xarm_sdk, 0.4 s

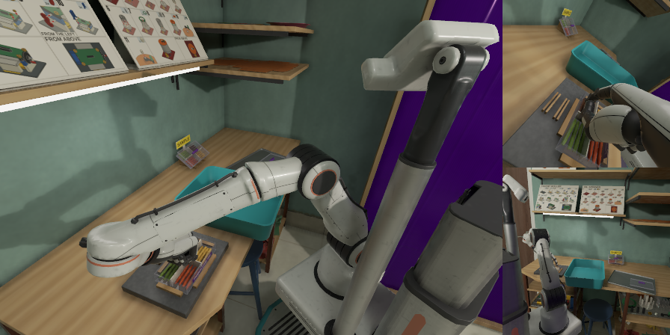R 309 482 57, 4 -6 -100, 56 -83 7, 0, tips 46 111 134, 41 156 172, 8 57 91, -14 54 84, -31 53 78. Base. Camera -177 585 652, 69 -52 -49, -58 -81 4
arm.set_servo_cartesian([309.2, 482.3, 57.1, 175.8, -0.2, 34.2])
arm.set_gripper_position(0)
arm.move_thumb(46.4, 110.9, 133.9)
arm.move_index(40.8, 155.9, 172.4)
arm.move_middle(7.6, 57.1, 90.9)
arm.move_ring(-14.2, 53.8, 83.6)
arm.move_little(-30.8, 52.8, 77.6)
base.move(0.0, 0.0, 0.0)

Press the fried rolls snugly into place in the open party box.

arm.set_servo_cartesian([311.1, 484.5, 42.7, 175.7, -0.5, 34.2])
arm.move_thumb(46.4, 110.9, 133.8)
arm.move_index(40.9, 155.1, 172.8)
arm.move_middle(7.6, 57.4, 91.1)
arm.move_ring(-14.0, 53.4, 83.2)
arm.move_little(-30.4, 52.9, 78.1)
